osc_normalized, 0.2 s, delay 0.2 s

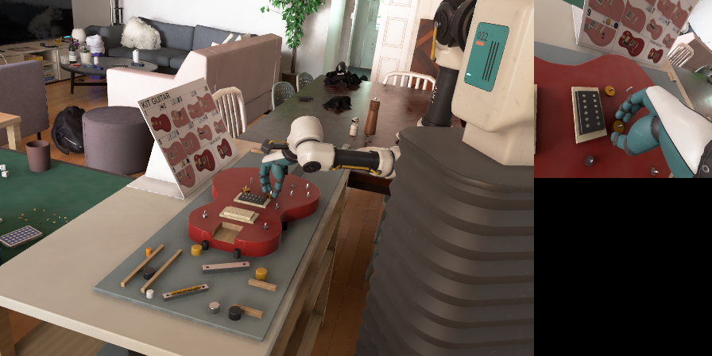R 342 -375 72, -1 0 -100, 38 -93 0, 24, tips 16 28 124, 23 65 125, 6 68 126, -10 41 59, -22 41 53. Base. Camera 611 739 604, -20 -90 -40, -98 18 9

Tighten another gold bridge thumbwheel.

[-0.004, -0.001, -0.004, 0.010, 0.001, 0.463, 0.44, 0.000, 0.000, 0.000, 0.000, 0.000, 0.000, 0.000, 0.000, 0.000, 0.001, -0.002, 0.013, 0.001, -0.005, 0.007, 0.000, 0.000, 0.000]
